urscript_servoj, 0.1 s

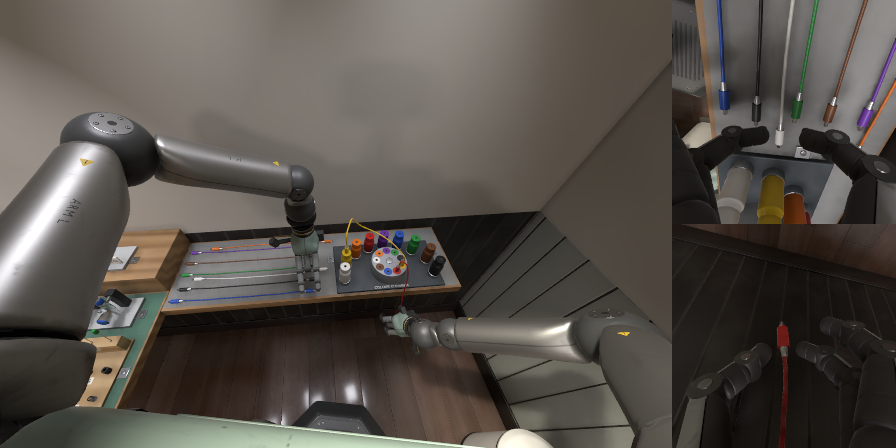R joints 52 40 -117 89 1 -38 -5, 496 -191 646, 52 12 -84, -41 90 -12, 23, tips 0 -21 145, 23 42 147, 0 19 147, -23 41 147. L joints 102 22 -123 94 -60 9 -5, 542 128 909, 0 0 -100, 97 23 0, 25, tips 0 22 129, 23 -103 129, 0 -20 131, -23 -102 129. Torso joints 786. Base. Camera 136 6 1514, 69 6 -72, 8 -100 0
servoj([0.9130, 0.6998, -2.0497, 1.5496, 0.0184, -0.6636, -0.0796]) # right
rq_move(209) # right
set_thumb([0.000, -0.021, 0.145]) # right
set_index([0.023, 0.042, 0.147]) # right
set_middle([0.000, 0.019, 0.147]) # right
set_ring([-0.023, 0.041, 0.147]) # right
servoj([1.7776, 0.3760, -2.1536, 1.6420, -1.0555, 0.1536, -0.0916]) # left
rq_move(204) # left
set_thumb([0.000, 0.022, 0.129]) # left
set_index([0.023, -0.103, 0.129]) # left
set_middle([0.000, -0.020, 0.131]) # left
set_ring([-0.023, -0.102, 0.129]) # left
set_torso([0.786])
set_base([0.000, 0.000, 0.0000])

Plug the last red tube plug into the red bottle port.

servoj([0.9092, 0.6965, -2.0574, 1.5456, 0.0494, -0.6677, -0.0941]) # right
rq_move(208) # right
set_index([0.023, 0.041, 0.147]) # right
set_middle([0.000, 0.020, 0.147]) # right
set_thumb([0.000, 0.023, 0.129]) # left
set_ring([-0.023, -0.102, 0.130]) # left
set_base([0.000, 0.000, 0.0004])
